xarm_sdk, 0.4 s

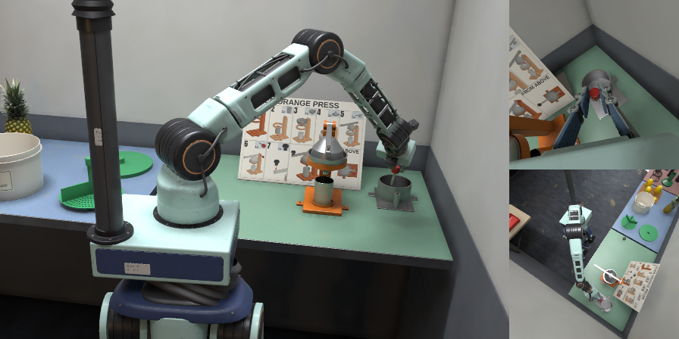R 566 -548 147, 75 -23 -62, -38 -91 -12, 22. Base. Camera -994 -190 771, 92 5 -39, 7 -100 4
arm.set_servo_cartesian([566.3, -548.0, 147.3, -168.7, -50.6, -31.6])
arm.set_gripper_position(136)
base.move(0.0, 0.0, 0.0)

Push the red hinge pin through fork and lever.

arm.set_servo_cartesian([581.3, -517.9, 174.5, -146.8, -34.4, -49.9])
arm.set_gripper_position(58)
